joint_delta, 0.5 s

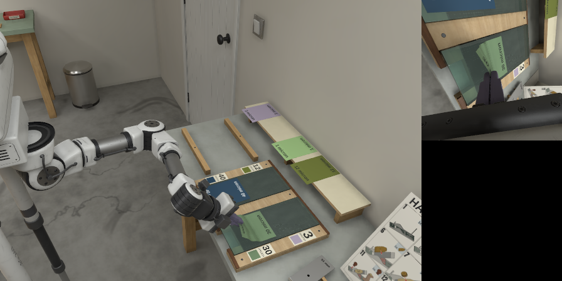R joints -24 79 87 119 -38 -99 2, 740 -247 907, 69 0 -72, 72 0 69, 0. Torso joints 605. Base. Camera 415 -829 1732, 30 73 -62, 93 -37 1

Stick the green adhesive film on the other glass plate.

R495482527512526504485501 B500500500
